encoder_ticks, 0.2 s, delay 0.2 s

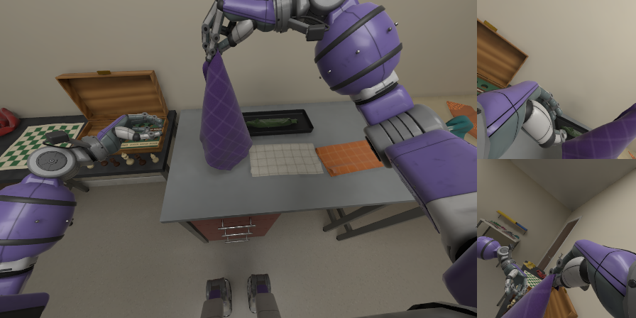R joints 81 29 -37 90 110 -64 -40, 511 16 1218, 6 64 -77, 7 76 64, 0, tips 15 48 124, 28 49 125, 6 52 126, -10 43 56. L joints 18 41 4 109 95 -42 30, 486 198 1042, 16 -95 -26, -99 -16 0, 26, tips 15 -26 124, 24 -67 125, 6 -67 125, -10 -40 66. Torso joints 486. Base. Head -5 55. Camera 129 -6 1367, 57 -5 -82, -9 -100 0
2973,2375,1626,3071,3299,1319,1596,0,15,48,124,28,49,125,6,52,126,-10,43,56,2248,2518,2088,3287,3124,1570,2391,26,15,-26,124,24,-67,125,6,-67,125,-10,-40,66,486,0,0,2048,1992,2673

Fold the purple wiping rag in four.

3010,2313,1637,2931,3388,1172,1467,0,18,76,110,19,35,119,5,38,118,-10,42,56,2248,2518,2089,3287,3125,1569,2390,26,15,-26,124,24,-67,125,6,-66,125,-10,-41,65,486,0,0,2048,1992,2673
